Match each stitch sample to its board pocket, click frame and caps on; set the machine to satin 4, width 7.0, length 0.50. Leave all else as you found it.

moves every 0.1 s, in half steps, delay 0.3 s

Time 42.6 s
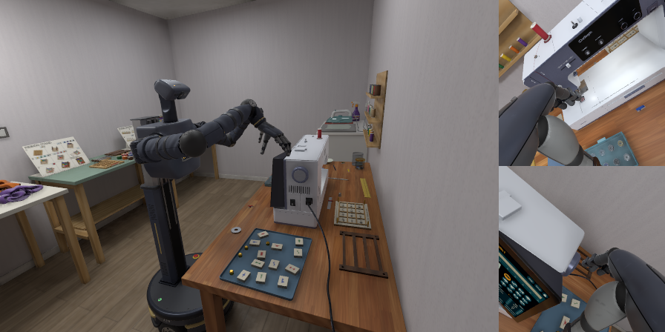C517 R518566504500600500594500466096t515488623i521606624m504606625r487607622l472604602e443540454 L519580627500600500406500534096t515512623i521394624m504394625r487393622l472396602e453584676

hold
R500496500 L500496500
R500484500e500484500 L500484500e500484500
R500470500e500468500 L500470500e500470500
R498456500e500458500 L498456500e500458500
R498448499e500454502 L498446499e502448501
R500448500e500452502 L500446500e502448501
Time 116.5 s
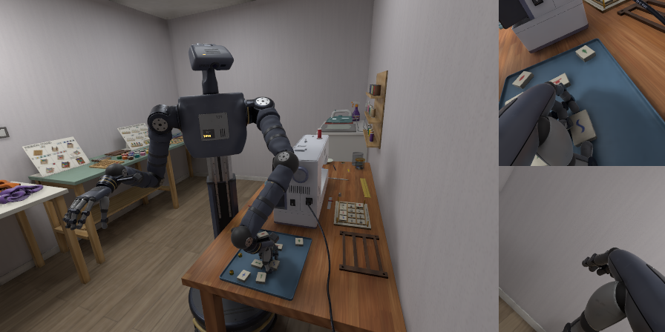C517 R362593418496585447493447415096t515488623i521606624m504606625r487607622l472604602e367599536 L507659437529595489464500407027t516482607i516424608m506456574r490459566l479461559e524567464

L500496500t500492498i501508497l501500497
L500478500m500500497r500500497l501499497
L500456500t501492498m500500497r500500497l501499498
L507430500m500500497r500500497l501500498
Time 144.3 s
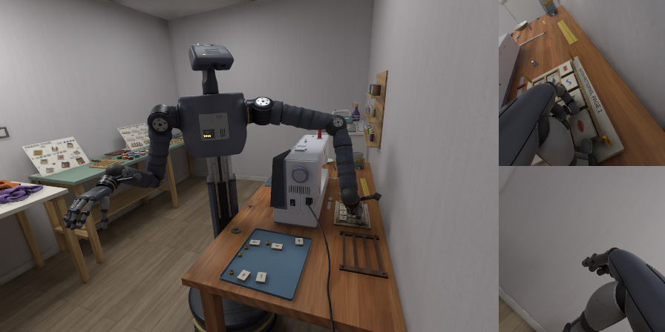C517 R362593418496585447493447415096t515488623i521606624m504606625r487607622l472604602e367599536 L616656502521598500465508407025t517480607i516426607m506455563r490457556l478459551e586543515

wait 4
L501500503
hold
hold
hold
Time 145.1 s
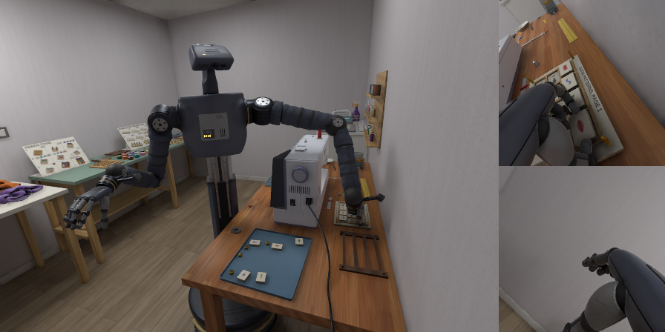C517 R362593418496585447493447415096t515488623i521606624m504606625r487607622l472604602e367599536 L616657502519598501465507407025t516480607i516426607m506455563r490457556l478459551e586543515

Lt500496499i501504499
Lt500499500i500501500
Lt499501500i500498500
Lt498503501i499497500
Lt499505502i499496500
Lt500503502
hold
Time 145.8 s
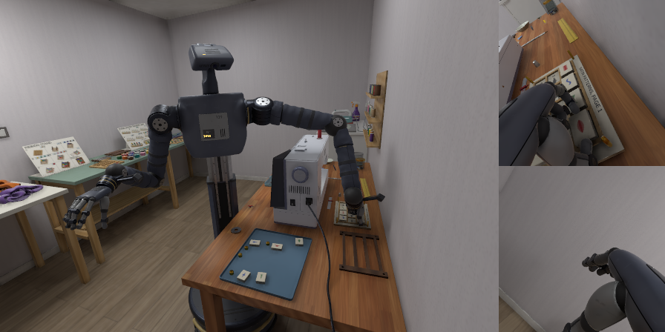C517 R362593418496585447493447415096t515488623i521606624m504606625r487607622l472604602e367599536 L616656502519598501465507407026t516481607i516425608m506455563r490457556l478459551e586543515

Li500498501
L501490498499500502500
L501472498498502503500
L500468500497502505500t500501500m500501503r500502502l500501502
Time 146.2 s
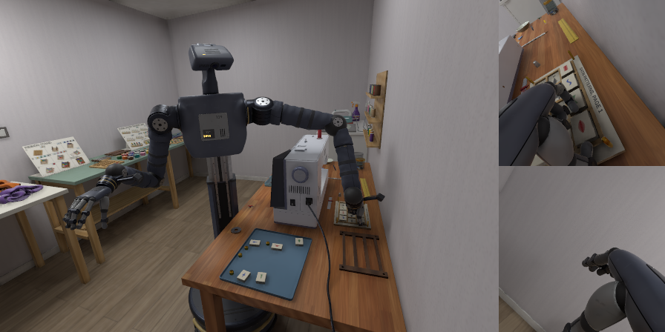C517 R362593418496585447493447415096t515488623i521606624m504606625r487607622l472604602e367599536 L616656502519598501465508407030t515484608i516422608m506455563r490457556l478459551e586543516

L499482502m500501506r500501504l500501503
Lr500502507l501503504
Lm500500506l501501505
Lm500500506r500500504
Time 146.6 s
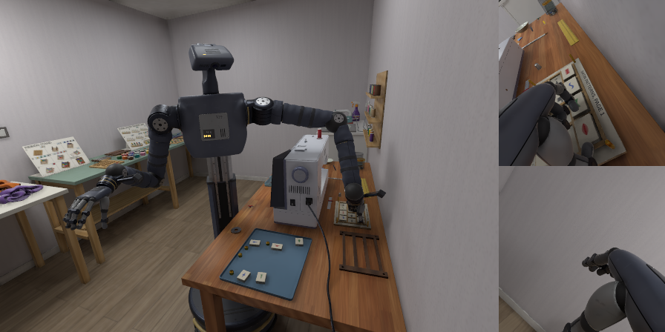C517 R362593418496585447493447415096t515488623i521606624m504606625r487607622l472604602e367599536 L616652502516599499464505407032t516485609i516421608m506455563r490457556l478459551e588540519

Lr500500502l500500503
L500498500r500500502
R500490500e500490500 L500488500l500500502e500488496
R500472500e500474500 L500474500r500501501e500472496
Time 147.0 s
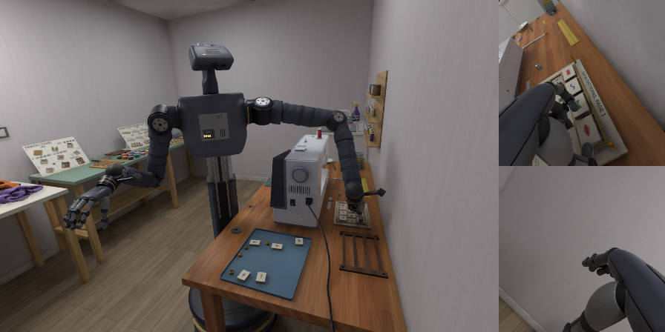C517 R362593418496585447493447415096t515488623i521606624m504606625r487607622l472604602e367599536 L616652502516599499464505407032t516485609i516421608m506456573r490459563l479461557e588539520

R500458500e498460499 L500460500r500501501e501458498
R499452502e497456498 L500452500e501454503
R499452502e498458496 L499450502e502454504
R500460500e500460500 L499460502e500460500
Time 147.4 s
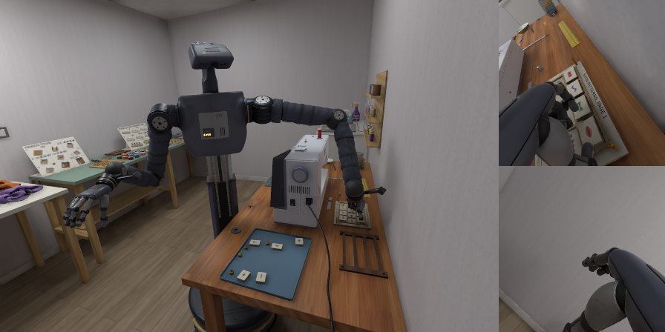C517 R362589418496585447493447415096t515488623i521606624m504606625r487607622l472604602e366594536 L616648502516599499464505407032t516485609i516421608m506456574r490459565l479461559e588534519

R501476498e504466505 L500476500e497474493
Re504484505
hold
hold
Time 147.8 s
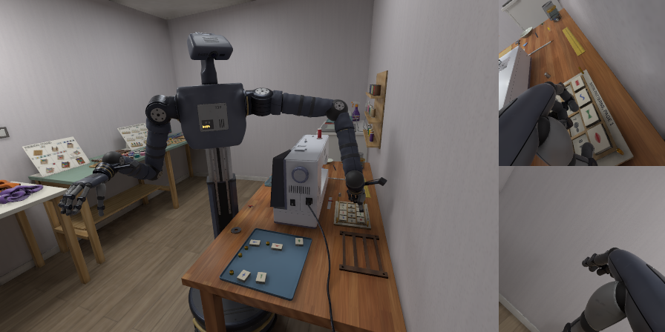C517 R362581418496585447493447415096t515488623i521606624m504606625r487607622l472604602e366587536 L616639502516599499464505407032t516485609i516421608m506456574r490460566l479461560e588527520

hold
hold
L487474487
L472446470
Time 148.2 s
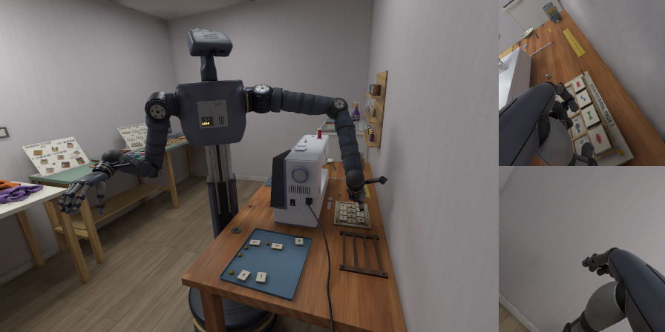C517 R363580418496585447493447415096t515488623i521606624m504606625r487607622l472604602e367585536 L616638502516599499464505407032t516485609i516421608m506456574r490460566l479461560e588526519

L460424455
L452412450500498500500
L445406441
L442408434500496500500
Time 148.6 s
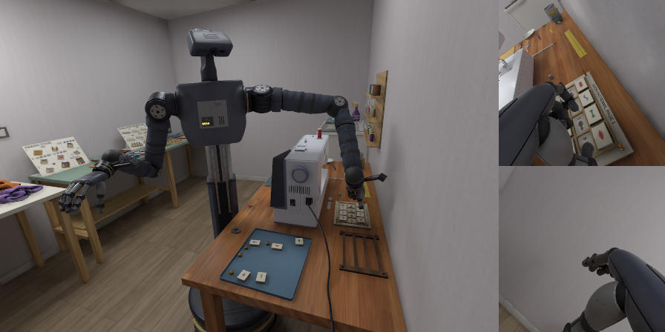C517 R363580418496585447493447415096t515488623i521606624m504606625r487607622l472604602e367585536 L612631498516599499464505407032t516485609i516421608m506456574r490460566l479461560e589521522

L441416426501492498500
L435424420501492498500
L432432413500490500500e489490436
L430438410500486500500
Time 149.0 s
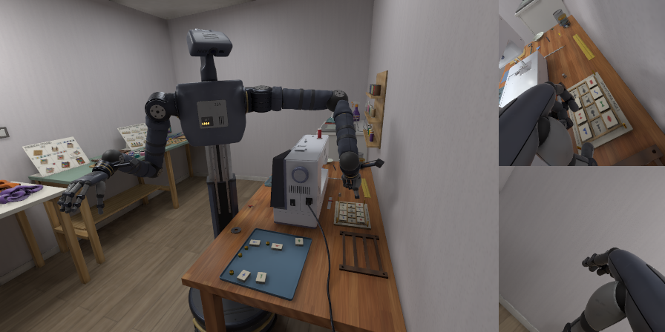C517 R362580418496585447493447415096t515488623i521606624m504606625r487607622l472604602e367585536 L601611485516599499466504406032t516485609i516421608m506456574r490460566l479461560e589517522

L428446406500484500500
L426456405500484500500
L423468405499478502500e458496399
L416478408499472502500e449488398
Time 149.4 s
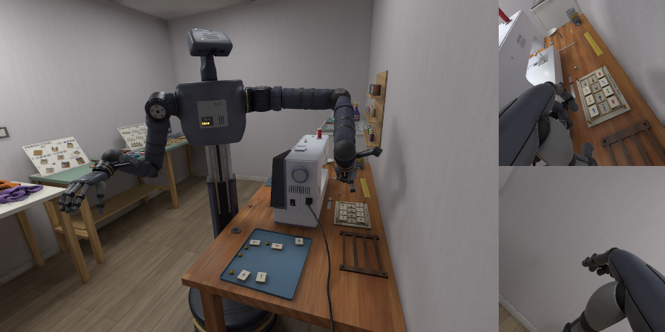C517 R362580418496585447493447415096t515488623i521606624m504606625r487607622l472604602e367585536 L587597467517599500475505403032t516485609i516421608m506456574r490460566l479461560e586516507

L405492422500462500500e444488407
R497500501 L395510442498452499500e446504422
L392534471497442501500e460522451
L396554502497436501500
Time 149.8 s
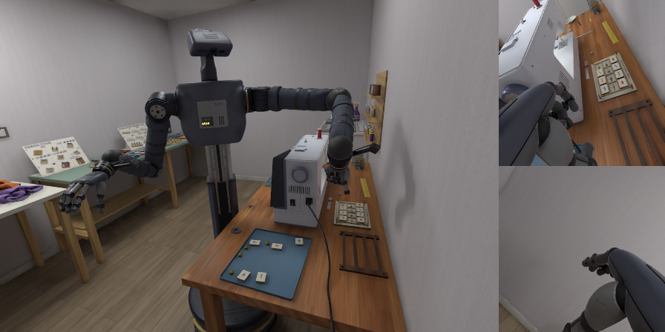C517 R363580418496585447493447415096t515488623i521606624m504606625r487607622l472604602e367585536 L569591447516599503493504400032t516485609i516421608m506456574r490460566l479461560e576514486

L405568529497434501500
L411576545497436501500
L416578553497436501500
L417578556497434501500
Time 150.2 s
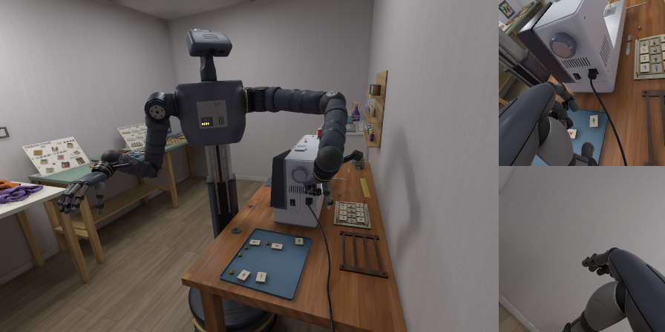C517 R362580418496585447493447415096t515488623i521606624m504606625r487607622l472604602e366585536 L547599442515599509535503406032t516485609i516421608m506456574r490460566l479461560e570521479

L418580557497434501500
L421582556497438501500
L429590552497444501500
L440600545497452501500
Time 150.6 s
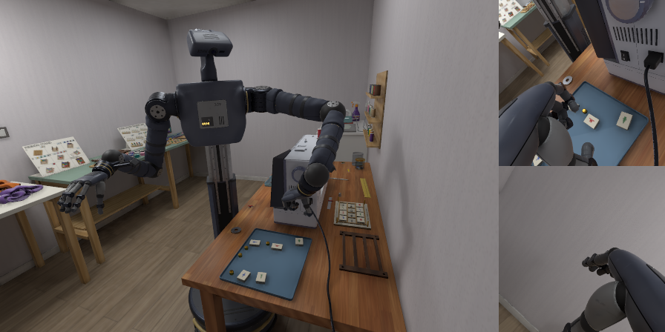C517 R362580418496585447493447415096t515488623i521606624m504606625r487607622l472604602e366585536 L531613451511599513570501429032t516485609i516421608m506456574r490460566l479461560e572527483

L459608531497468501500
L479606518497482501500
L492590509497492501500
L500566504
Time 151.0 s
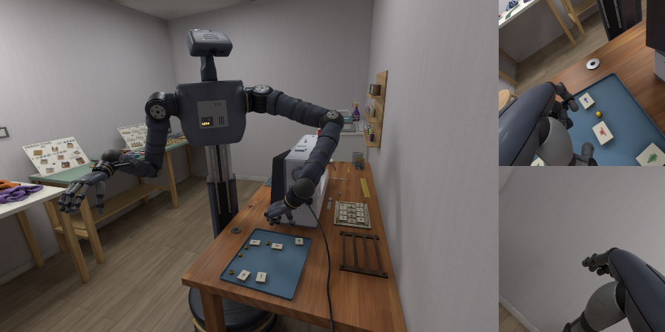C517 R362580418496585447493447415096t515488623i521606624m504606625r487607622l472604602e366585536 L514635462506599516594500465032t516485609i516421608m506456574r490460566l479461560e571541489

L501536503
hold
hold
hold
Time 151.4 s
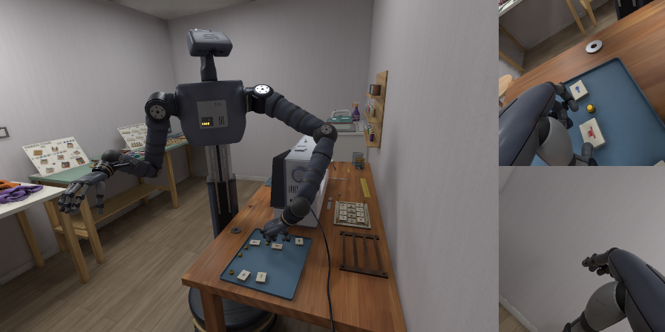C517 R362580418496585447493447415096t515488623i521606624m504606625r487607622l472604602e366585536 L512652464505599516596500470032t516485609i516421608m506456574r490460566l479461560e566550489

L504512498
L506524499
L504526500
L502522501
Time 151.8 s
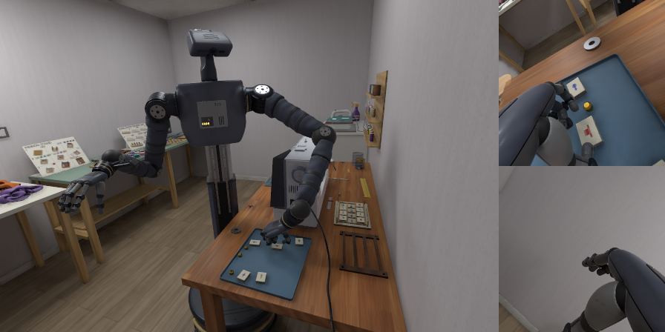C517 R362580418496585447493447415096t515488623i521606624m504606625r487607622l472604602e366585536 L512653464505599515595500470032t516485609i516421608m506456574r490460566l479461560e565550489

L500514500
L499508502
hold
hold
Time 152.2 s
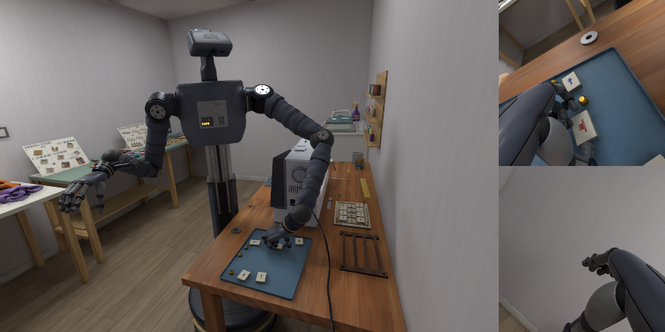C517 R362580418496585447493447415096t515488623i521606624m504606625r487607622l472604602e366585536 L513658464505599515595500470032t516485609i516421608m506456574r490460566l479461560e563553489

hold
Lt500496497i500505499
hold
hold
Lt500499500i500501500
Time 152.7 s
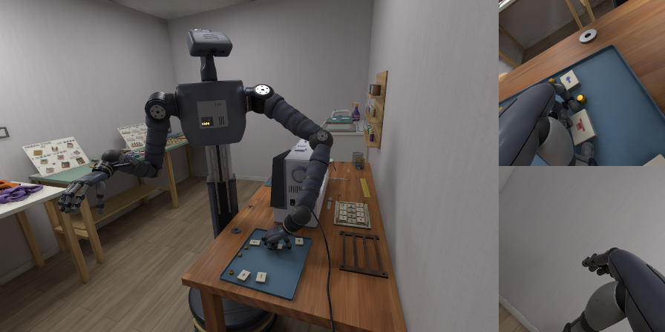C517 R362580418496585447493447415096t515488623i521606624m504606625r487607622l472604602e366585536 L513659464505599515595500470032t516485609i516421608m506456574r490460566l479461560e563554489

Lt500497500i500503499m500500499r500500499l500500499
Lt501494499i501506498m500500497r500500497l500500497
Lt501492498i501508497l501500497
Li501507498m500500497r500500497
L500488500t500492498i501507498m500500497r500500497l501499498
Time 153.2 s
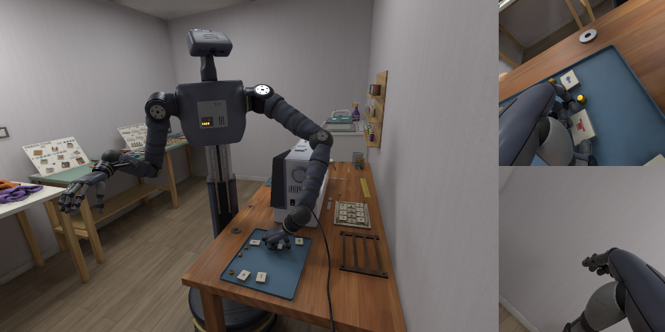C517 R362580418496585447493447415096t515488623i521606624m504606625r487607622l472604602e366585536 L513659464505599515595500470025t516481606i516426607m506456573r490460565l479461559e563554489

L500466500m500500497l501500498
L503440499m500500497r500500497l500500498
L506414499500502500500m500500497r500500497l500500498
L516398498500510500500
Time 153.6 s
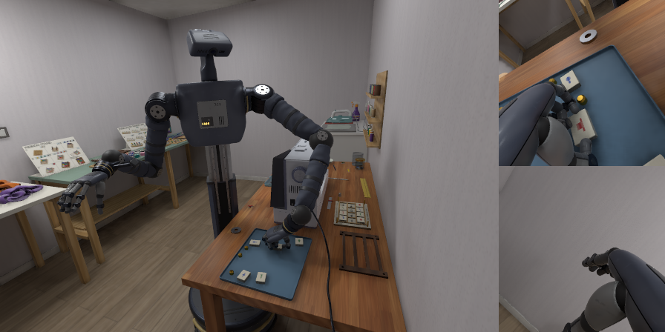C517 R362580418496585447493447415096t515488623i521606624m504606625r487607622l472604602e366585536 L513657464505599515595500470024t516480606i516426607m506456569r490460561l479460556e565551489

L533390493500524500500m500500497r500499498l500499498
L557398489502540501500
L580416483502554501500
L593432481503562499500m500499498r499499499l500499499
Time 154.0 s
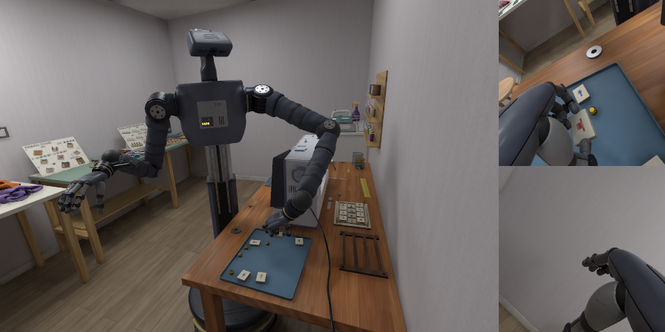C517 R362580418496585447493447415096t515488623i521606624m504606625r487607622l472604602e366585536 L514641463505599514595499467024t516480606i516426607m506456566r491460558l479460553e571542490

L598440480501566498500
L600444481501566498500
L601446480503566499500t501492498r500499499
L602450482503568499500e503466492
